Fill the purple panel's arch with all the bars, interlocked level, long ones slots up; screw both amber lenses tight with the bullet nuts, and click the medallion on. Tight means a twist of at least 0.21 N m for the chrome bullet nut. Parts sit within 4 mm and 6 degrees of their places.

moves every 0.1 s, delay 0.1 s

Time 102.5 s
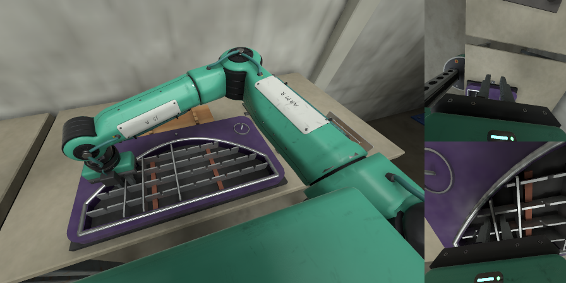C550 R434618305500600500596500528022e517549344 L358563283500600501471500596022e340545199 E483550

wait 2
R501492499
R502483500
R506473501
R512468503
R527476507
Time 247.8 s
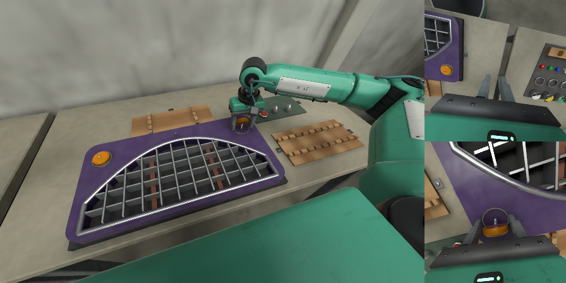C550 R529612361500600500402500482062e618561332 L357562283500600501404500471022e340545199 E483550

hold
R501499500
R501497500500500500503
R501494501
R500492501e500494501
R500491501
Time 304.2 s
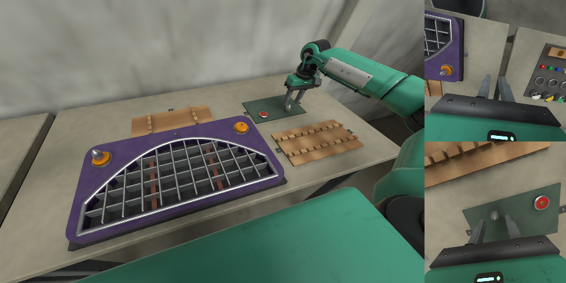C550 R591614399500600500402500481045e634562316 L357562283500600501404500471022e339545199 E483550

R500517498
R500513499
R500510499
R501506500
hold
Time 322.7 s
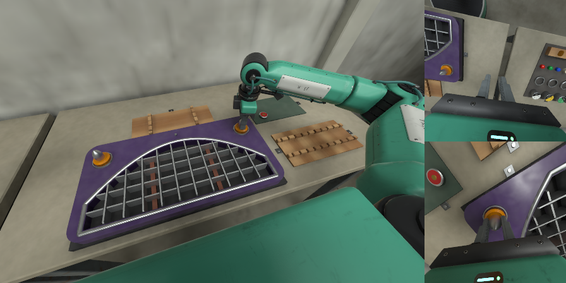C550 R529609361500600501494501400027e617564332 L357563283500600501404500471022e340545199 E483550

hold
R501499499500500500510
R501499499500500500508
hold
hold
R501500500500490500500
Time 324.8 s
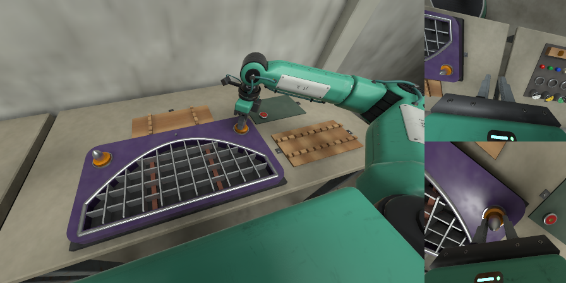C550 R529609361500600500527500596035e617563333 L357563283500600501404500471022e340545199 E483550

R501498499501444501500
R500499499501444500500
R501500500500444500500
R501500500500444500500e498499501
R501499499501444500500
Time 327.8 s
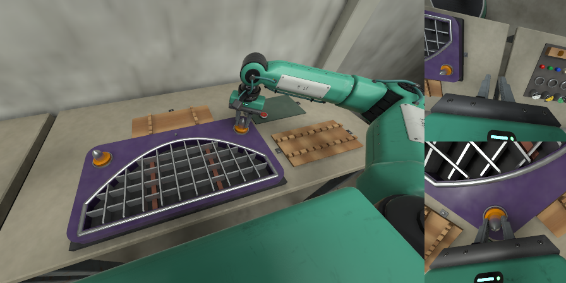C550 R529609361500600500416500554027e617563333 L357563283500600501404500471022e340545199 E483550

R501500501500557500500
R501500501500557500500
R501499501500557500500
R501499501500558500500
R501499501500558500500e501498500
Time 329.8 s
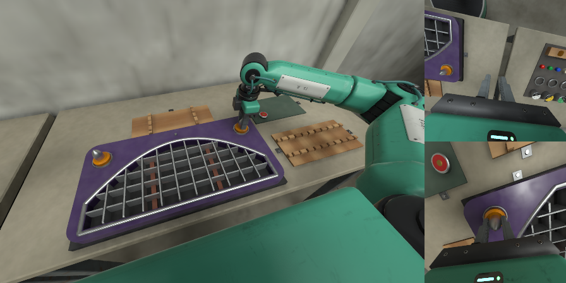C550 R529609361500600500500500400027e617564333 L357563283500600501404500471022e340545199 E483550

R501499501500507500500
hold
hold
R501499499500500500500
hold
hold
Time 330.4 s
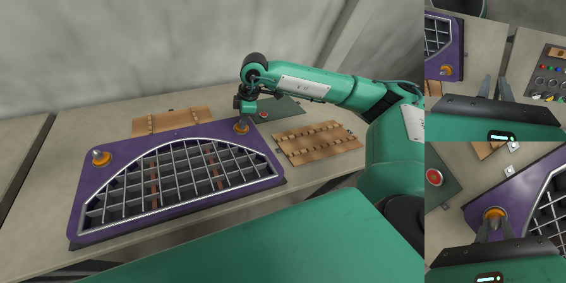C550 R529609361500600500495500400027e617564332 L357563283500600501404500471022e340545199 E483550

hold
R501499500500500500510
R501499500500500500508
hold
hold
R501500499500494500500
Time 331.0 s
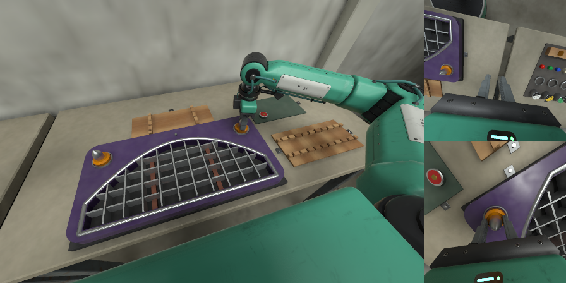C550 R529609361500600500494500400035e617564332 L357563283500600501404500471022e340545199 E483550

R501499500500476500500
R501499500500459500500
R501499500501451500500
R501499499501450501500
R501499499500450501500e500497500
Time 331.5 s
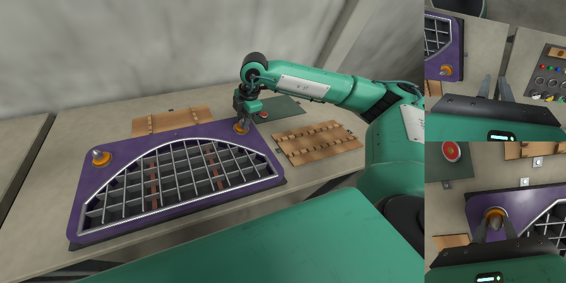C550 R529609361500600501553500415035e617565332 L357563283500600501404500471022e340545199 E483550

R501499499500450500500
R501499500501450500500
R500500499501450500500
R500500499501450500500
R501499499500449500500
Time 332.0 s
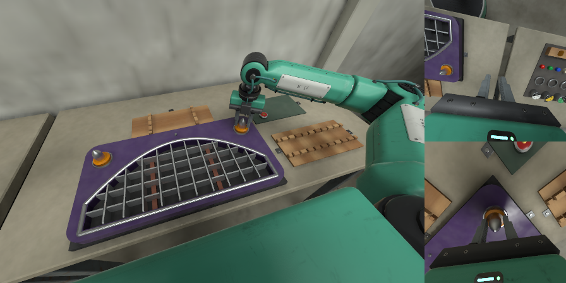C550 R529609361500600500600500492035e617564333 L357563283500600501404500471022e340545199 E483550

R501499499500450500500e499497501
R501499500500450501500
R501499500501450501500
R501499499501450500500
R501500499501450500500
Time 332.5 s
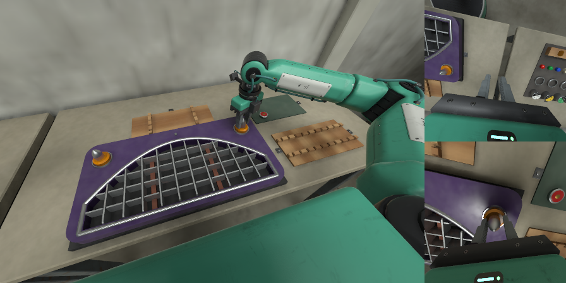C550 R529609361500600500566500576035e617564332 L357563283500600501404500471022e340545199 E483550

R500500499500456500500e499498501
R501500499500475500500
R501499499500492500500
hold
R500499500500500500479
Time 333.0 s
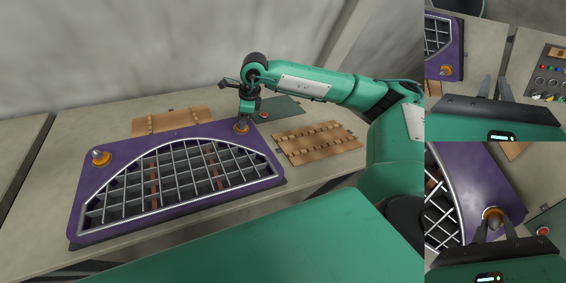C550 R529609361500600500520500598035e617563332 L357563283500600501404500471022e340545199 E483550

hold
R501500499
hold
R501500501500507501500
R501500501500525501500
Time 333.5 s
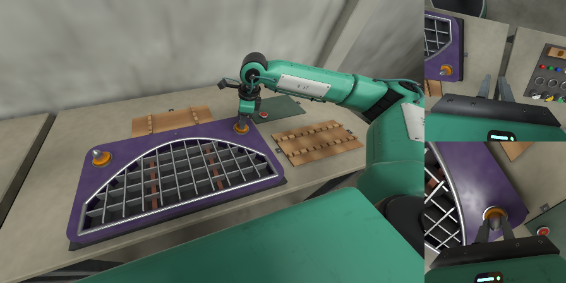C550 R529609361500600500521500598026e617563333 L357563283500600501404500471022e340545199 E483550

R501500501500542500500
R501500501500550500500
R501500501500552500500
R501500501500551500500
R501500501500551500500e498499501
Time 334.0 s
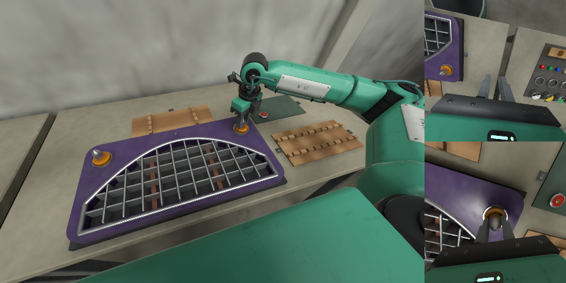C550 R529609361500600500585500553026e617564333 L357563283500600501404500471022e340545199 E483550

R502500501500551500500
R502500501500551500500
R502500501500552500500
R501500501499552500500e499499501
R501500501499552500500
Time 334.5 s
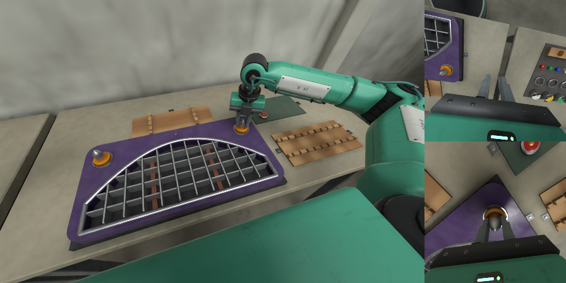C550 R529609361500600501593500464027e617564333 L357563283500600501404500471022e340545199 E483550

R501499499501487500500
hold
hold
hold
hold
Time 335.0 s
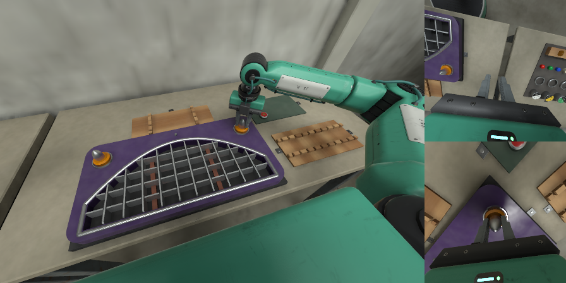C550 R529609361500600501594500466027e617564332 L357563283500600501404500471022e340545199 E483550

R501499499500504501500
R501499499500507501500
hold
hold
R501499499500501500515
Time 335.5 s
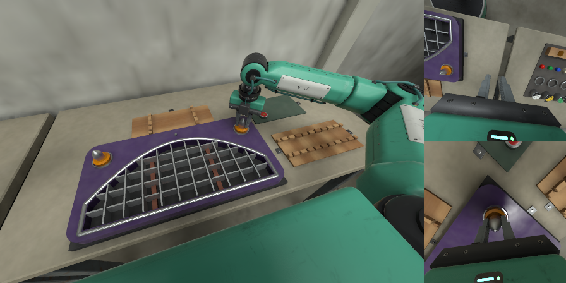C550 R529609361500600501592500461027e617565332 L357563283500600501404500471022e340545199 E483550

hold
hold
hold
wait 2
R501492499
R501483500
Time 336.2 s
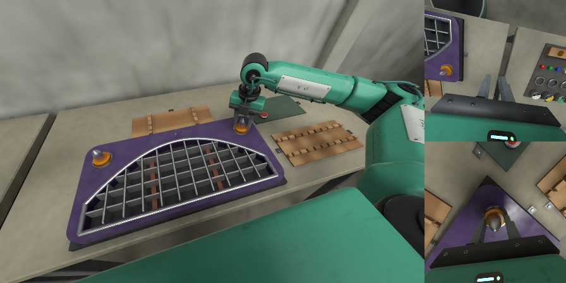C550 R529608361500600501592500461042e617564332 L357563283500600501404500471022e340545199 E483550

R501474500
R503471501500499500500
R510479507500496500500
R518490515500493500514
R530496528500487500500
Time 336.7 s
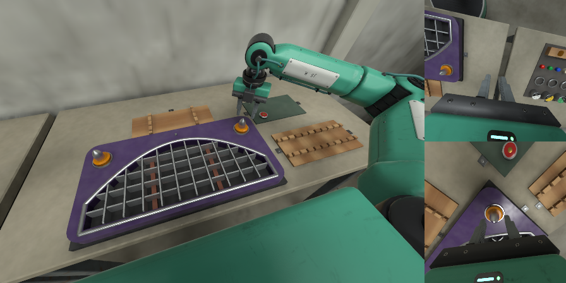C550 R533597365500600501594500466043e619560332 L357563283500600501404500471022e340545199 E483550

R540499537500483500500
R546500542500481501500
R546501542500480501500
R540505536500483500500
R531510528501486499500
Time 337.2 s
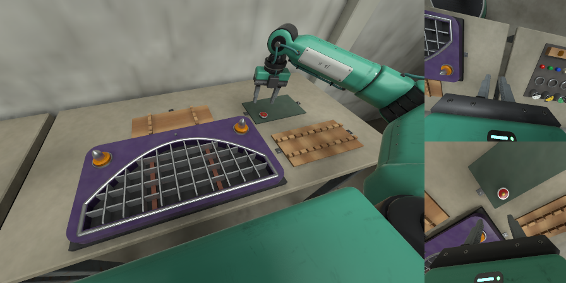C550 R555598385499600499600501499056e625561326 L357563283500600501404500471022e339545199 E483550

R520517518501491500500
R511521509501496500500e502503498
R505521503
R501516500
R499511499
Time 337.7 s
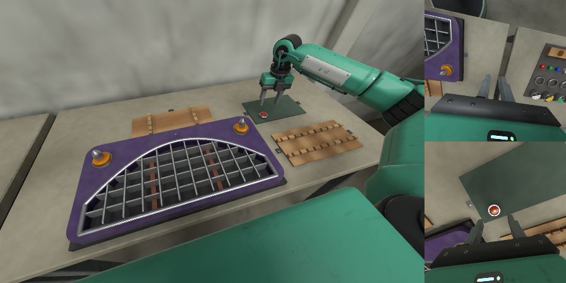C550 R561608390500600500600500507056e626563325 L357563283500600501404500471022e339545199 E483550

R500505499
hold
hold
R500499500500499500500
hold
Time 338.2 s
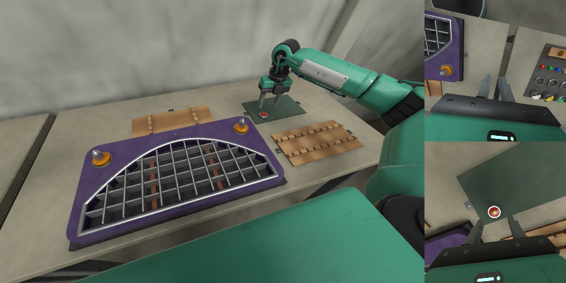C550 R561610391500600500600500508056e626563325 L357563283500600501404500471022e339545199 E483550

R500499499500500500500
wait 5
R500499499
hold
hold
R499508500
R498517501
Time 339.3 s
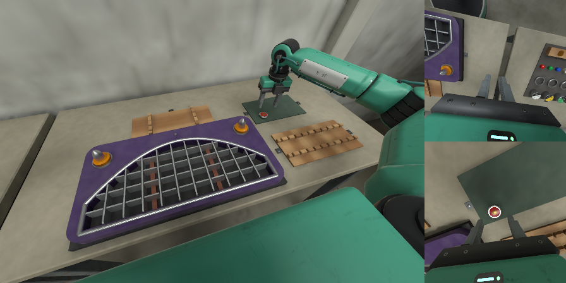C550 R561610391500600500600500508056e626564325 L357563283500600501404500471022e339545199 E483550

R499523500
R500523500
R500520500
R500515500
R501509499
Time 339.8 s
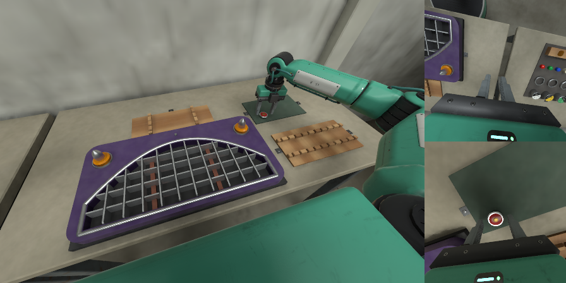C550 R560621391500600500600500508056e626568325 L357563283500600501404500471022e339545199 E483550

R501504499
hold
hold
R500499499500500500472
hold
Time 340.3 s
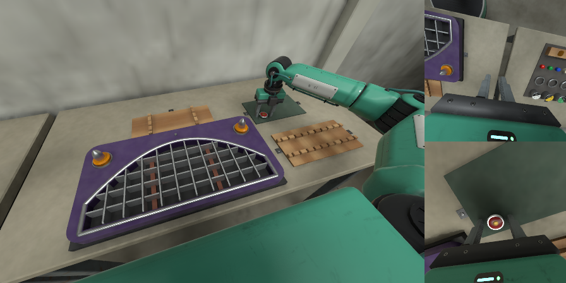C550 R561623391500600500600500508056e626568325 L357563283500600501404500471022e339545199 E483550

hold
hold
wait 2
R501496499
R501491499
R501479499
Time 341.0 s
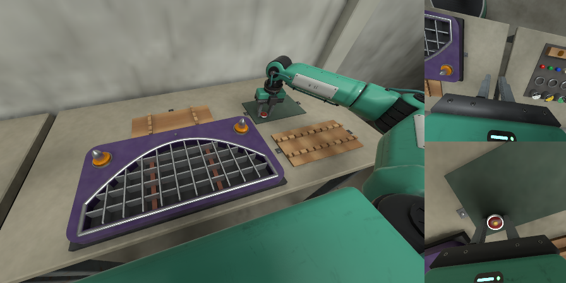C550 R561622391500600500600500508038e626567325 L357563283500600501404500471022e339545199 E483550

R500468498
R497461497
R492458495
R480459489e490486510
R469464483
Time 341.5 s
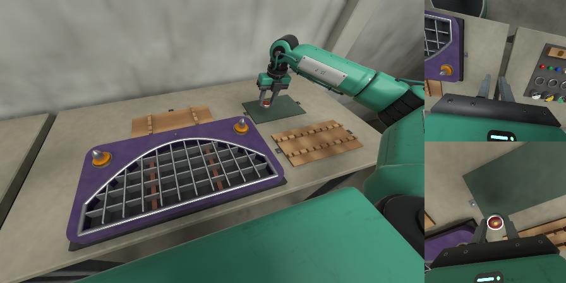C550 R556602389500600500600500507038e624562327 L357563283500600501404500471022e339545199 E483550

R459475478
R454487476
R451494475
R451498474
R451499474
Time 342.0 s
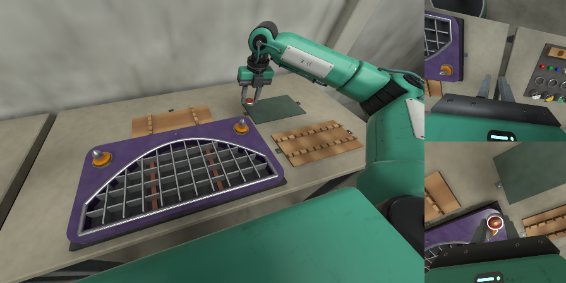C550 R534595378500600500600500507038e615560334 L357563283500600501404500471022e340545199 E483550

R451499474
R451499474e464497519
R451500474
R451499474
R451499474
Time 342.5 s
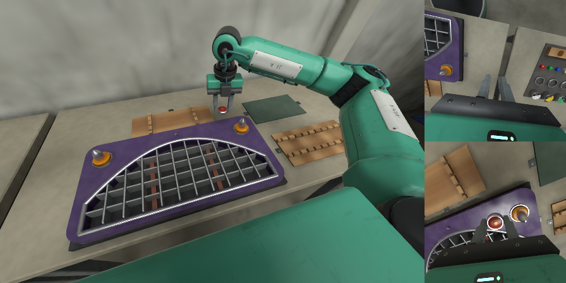C550 R504595364500600500600500507038e593559346 L357563283500600501404500471022e340545199 E483550

R451499474e456486514 Le500498502
R451499474e457482511
R452498475
R454499476
R460501479
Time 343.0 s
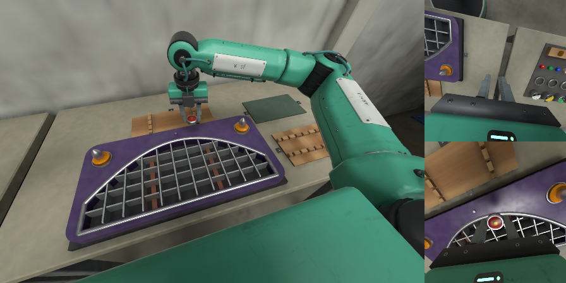C550 R477594351500600500600500507038e569553352 L357562283500600501404500471022e340545199 E483550

R467506482
R478512487499500500500
R488517493
R496518497
R500515499
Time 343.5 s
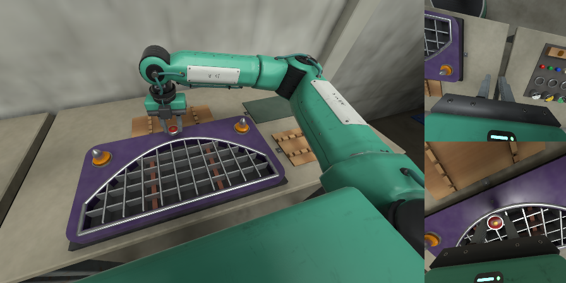C550 R466601346500600499600500507038e558556353 L358562283500600501404500471022e340545199 E483550

R501510499
R501504499
R501501499
hold
hold
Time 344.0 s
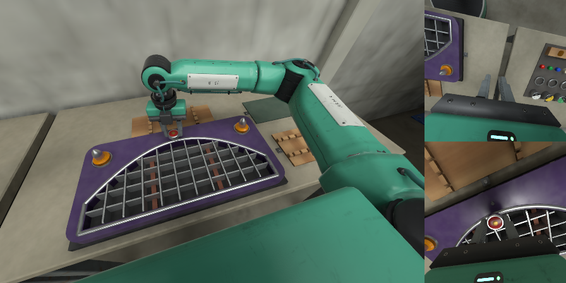C550 R466605345500600500600500507038e558559353 L358562283500600501404500471022e340545199 E483550

hold
hold
hold
R502499499
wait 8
R500502505
R499506512
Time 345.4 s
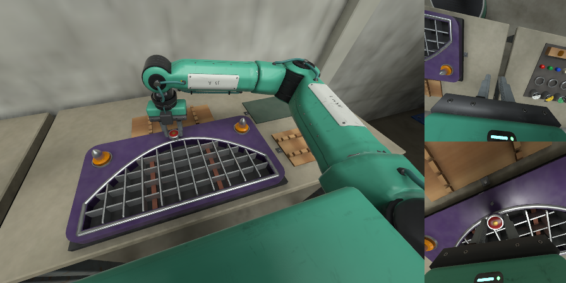C550 R466605346500600500600500507038e558559353 L358562283500600501404500471022e340545199 E483550

R499511518
R498514520
R499513513
R500510504501500501500
R501507500
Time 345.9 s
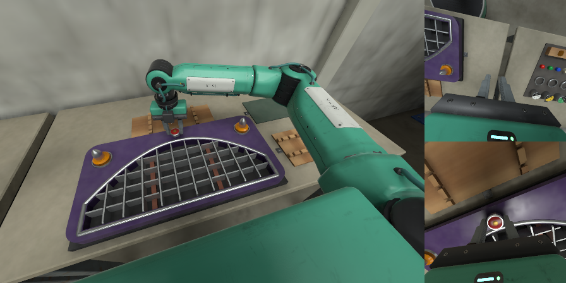C550 R465612354500600500600500508038e558562352 L358562283500600501404500471022e340545199 E483550

R501506499
R501504499
R501505499
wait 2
R501502499
R501500499500500500510
hold
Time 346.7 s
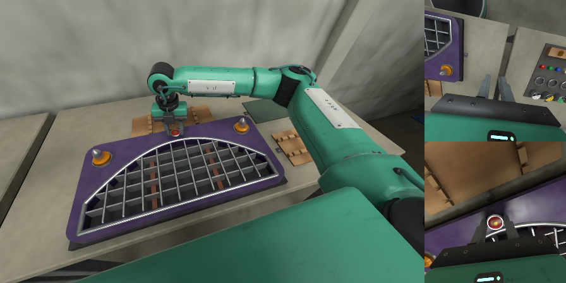C550 R465612354500600500600500508038e558562353 L357562283500600501404500471022e340545199 E483550

hold
hold
hold
hold
R501498499
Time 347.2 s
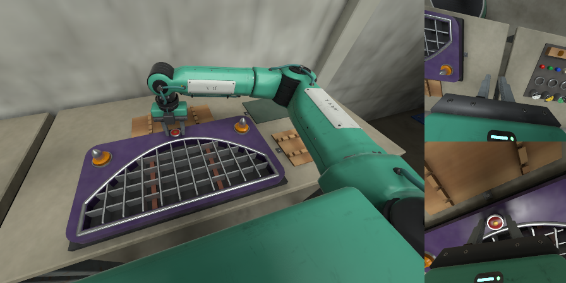C550 R465613354500600500600500508048e558563353 L357562283500600501404500471022e340545199 E483550

R501495499
R501492500
R501490500
R501491499
R501494499
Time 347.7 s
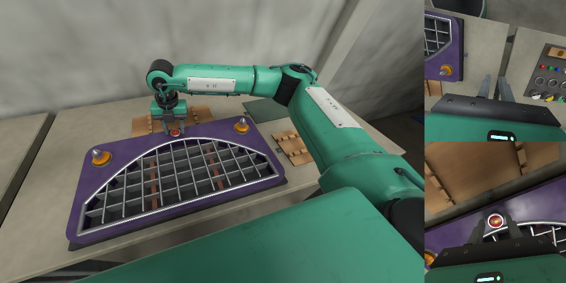C550 R465610354500600500600500508048e558561353 L358562283500600501404500471022e340545199 E483550

hold
hold
R501499499500500500465
hold
hold
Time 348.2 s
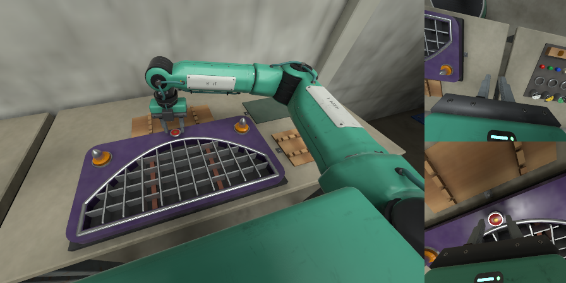C550 R465609354500600500600500508036e558561353 L358562283500600501404500471022e340545199 E483550

R502499500
hold
R501501500
R501503499
R501505499
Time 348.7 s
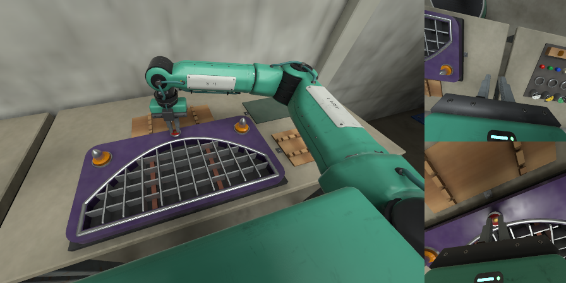C550 R465609354500600500600500507013e558561353 L358562283500600501404500471022e340545199 E483550

R501506499
R501507499
R501509499
R501512499
R501513499499500500500
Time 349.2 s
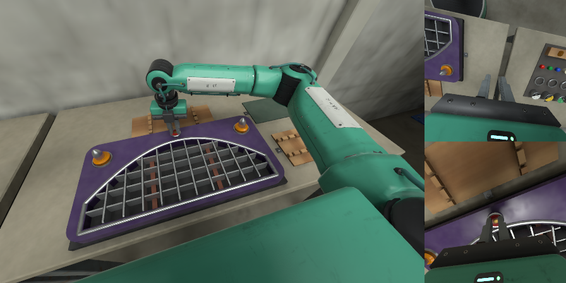C550 R465611354500600501600500508014e557562353 L357562283500600501404500471022e340545200 E483550

hold
hold
R501514499
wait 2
R501508499
R501499499
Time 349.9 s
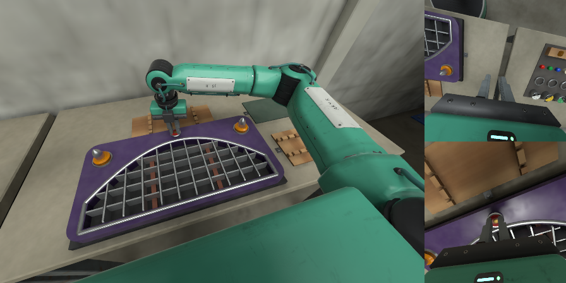C550 R465611354500600501600500507014e557562353 L357562283500600501404500471022e340545200 E483550

R503481499
R506461498500500501540
R516454495500500501540
R527459493500500500540
R539468492500500500540
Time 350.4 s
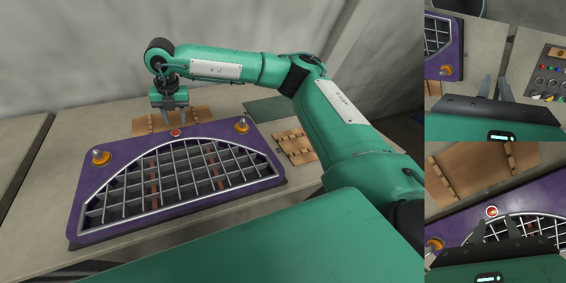C550 R471594352500600500600500507057e563553353 L358562283500600501404500471022e340545199 E483550

R547476491500500500540
R552480490500500500531e547483492
R554480489e550477488
R555480488500500499500e550483485
R555482489e549490482
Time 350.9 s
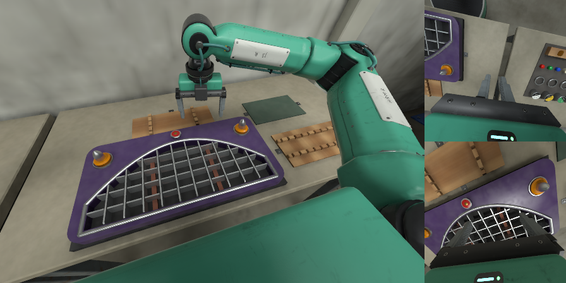C550 R497583347499600501600501507110e589546347 L357563283500600501404500471022e340546199 E483550

R554481490e548494480
R554481489
R552482489500499500500
R548483490
R539486492500500499500
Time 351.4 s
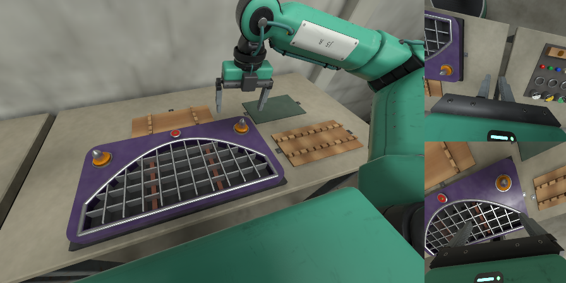C550 R524573341499600501600501508110e613544334 L357563283500600501404500471022e339545199 E483550

R528490494
R517494497
R509497498
hold
hold
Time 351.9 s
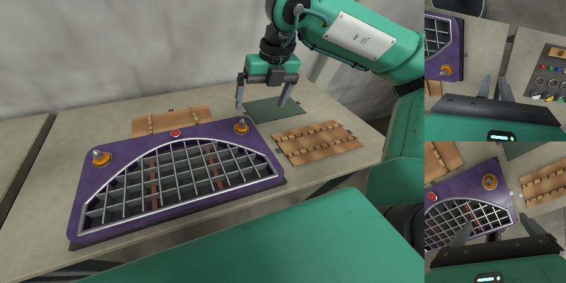C550 R532570340500600500600500507110e620544329 L357563283500600501404500471022e339545199 E483550

hold
hold
hold
hold
hold
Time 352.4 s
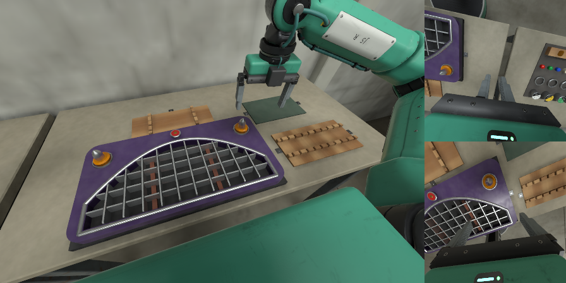C550 R532570340500600500600500507110e620544329 L357563283500600501404500471022e340545199 E483550

hold
hold
